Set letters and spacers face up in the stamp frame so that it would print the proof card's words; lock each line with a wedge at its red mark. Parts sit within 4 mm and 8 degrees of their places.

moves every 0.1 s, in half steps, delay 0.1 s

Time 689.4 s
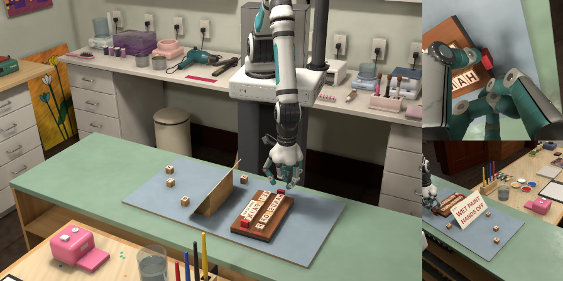C528 R552712584500600500595500469030t500464647i486504618m510513647r490513647l520507591e548565641

hold
R500514504
R498528504
R498532504
R498524502
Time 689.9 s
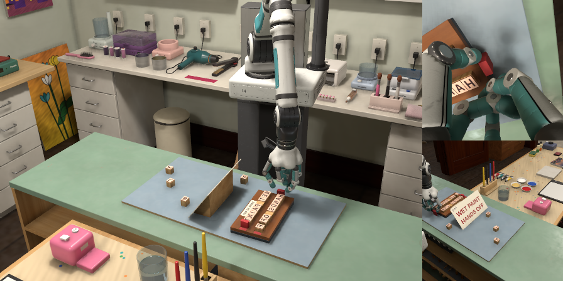C528 R551716584500600500595500469030t500464647i486504618m510513647r490513647l520507591e548567639

R500514504
hold
hold
hold
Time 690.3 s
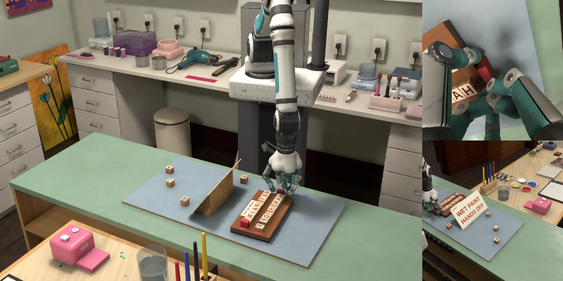C528 R551719584500600500595500469030t500464647i486504618m510513647r490513647l520507591e548569637

Rt500502502m499498500r502498500
hold
Rt500502502
Rt500505500r502498500
Rt500506500r501498500
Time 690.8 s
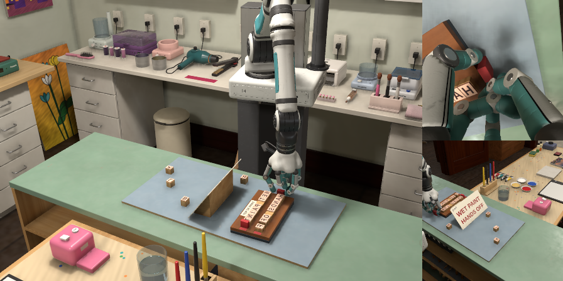C528 R551719584500600500595500469026t500465649i486504618m509512647r492511647l520507591e548569637

Rt500507499r502498500
Rt500507499r502497499
Rt500507498r502497499
Rt500509497r502496498
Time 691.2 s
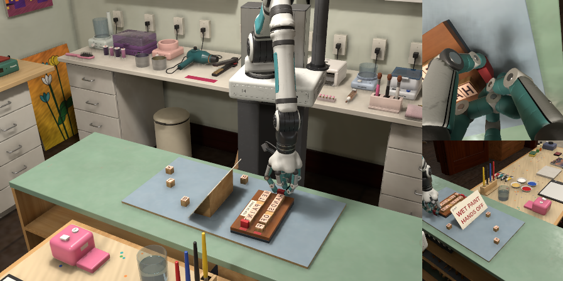C528 R551719584500600500595500469020t500473648i486504618m509511647r493510647l520507591e548569637

Rt500509497r502495498
Rt500509497
Rt500509497
R500496502
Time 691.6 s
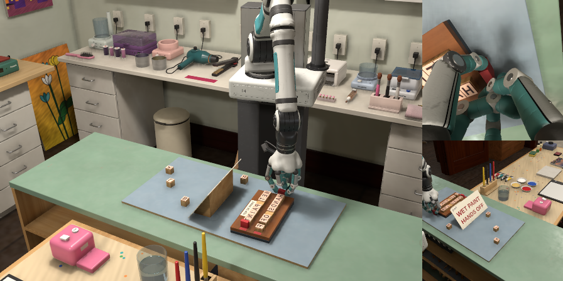C528 R551719584500600500595500469018t500477647i486504618m509511647r493512648l520507591e548569637

R500478502500510498500t500506498
R500458498498524498500
R499436488496548496500
R498432478494570495500
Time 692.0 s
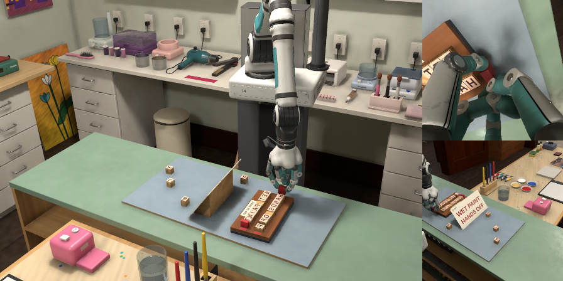C528 R552713584501600499590499457019t500477648i486504618m509511647r493513649l520507591e548566640

R496452461492582495500
R495480447492584495500
R490494443492586495500
R483498446490586497500
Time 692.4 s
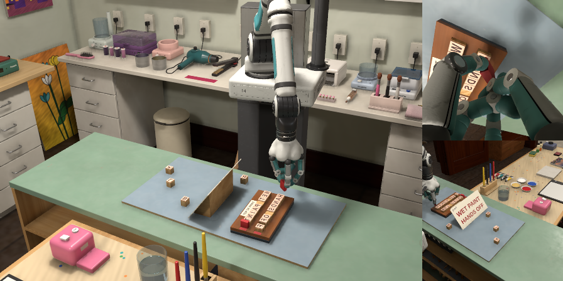C528 R551705572502600493544492410019t500477648i486504618m509511647r493513649l520507591e546564642

R479498452490586499500
R479498454490584499500
R480498458492582501500
R480498458492580503500
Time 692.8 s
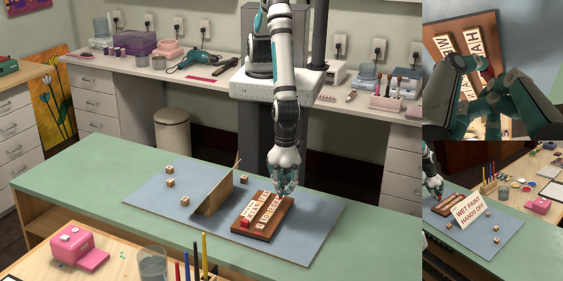C528 R547705563497599487491487401019t500477648i486504618m509511647r493513649l520507591e546566640

R478498458491580505500
R476498457491582505500
R476498455493584507500
R475498451493586507500
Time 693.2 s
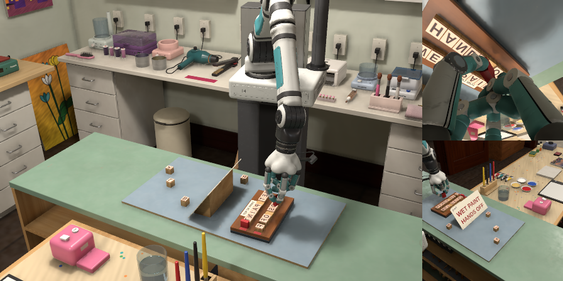C528 R542705553485598487438481424018t500477648i486504618m509511647r493513649l520507591e547571635

R473498449495586510500
R469498449495588510500
R461498448497588510500
R451500449499586508500
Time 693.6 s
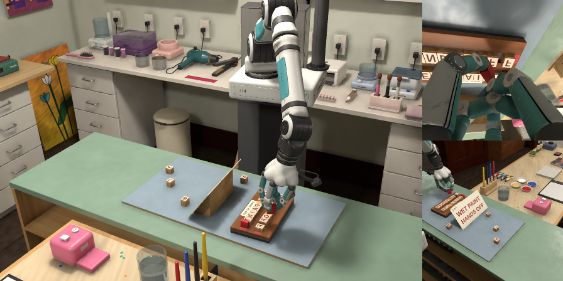C528 R536705542474596498406474476018t500477648i486504618m509511647r493513649l520507591e548581626

R452508459499572508500
R464522474499554506500
R481520490500532504500
R492510499
